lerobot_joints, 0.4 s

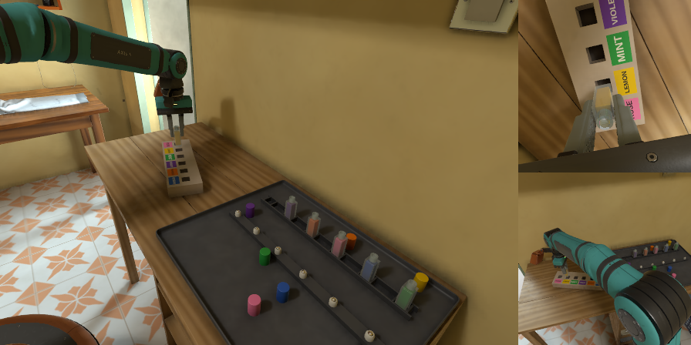R joints -20 12 94 0 73 -46, 727 248 873, 0 0 -100, -92 40 0, 21. Camera 289 -605 1278, 60 61 -51, 73 -68 5
{"j1.pos": -20.5, "j2.pos": 12.1, "j3.pos": 94.3, "j4.pos": 0.0, "j5.pos": 73.4, "j6.pos": -45.8, "grip.pos": 19}

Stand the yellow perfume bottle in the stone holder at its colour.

{"j1.pos": -20.3, "j2.pos": 12.6, "j3.pos": 96.0, "j4.pos": 0.0, "j5.pos": 71.2, "j6.pos": -45.9, "grip.pos": 15}
